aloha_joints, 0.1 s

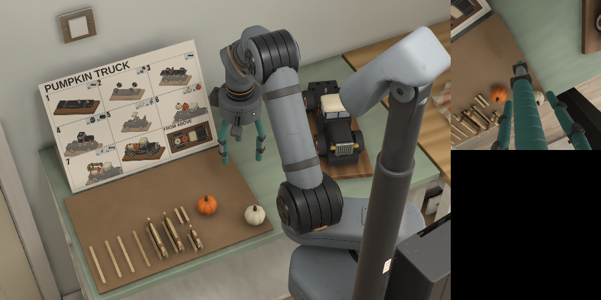R joints -48 62 37 101 -13 48 -29, 537 25 149, 0 0 -100, 5 -100 0, 80. Torso joints 830. Base. Camera -516 731 1519, 58 -36 -73, -55 -83 -2
[-0.843, 1.084, 0.647, 1.766, -0.224, 0.843, -0.504, 0.63, 0.830, 0.000, 0.000, 0.000]

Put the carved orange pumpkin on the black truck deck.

[-0.922, 1.065, 0.680, 1.785, -0.201, 0.782, -0.394, 0.63, 0.830, 0.000, 0.000, 0.000]
